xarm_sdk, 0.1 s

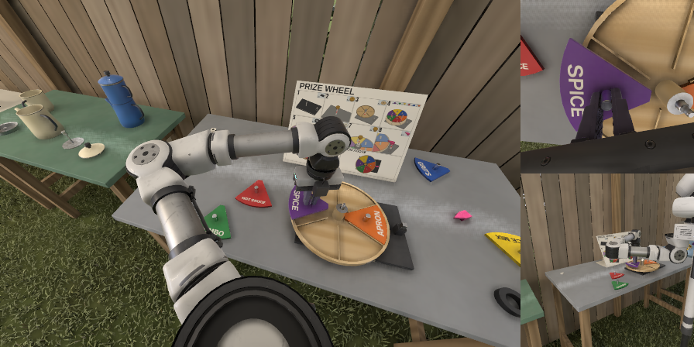R 564 -178 85, 0 0 -100, -2 -100 0, 12. Base. Camera 249 -7 550, 68 -6 -73, -9 -100 0
arm.set_servo_cartesian([563.5, -178.5, 85.5, -180.0, -0.1, -1.4])
arm.set_gripper_position(96)
base.move(0.0, 0.0, 0.0)

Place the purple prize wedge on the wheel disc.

arm.set_servo_cartesian([560.8, -186.2, 82.5, -180.5, -0.1, -2.9])
arm.set_gripper_position(0)
base.move(-0.2, -0.1, 0.0)
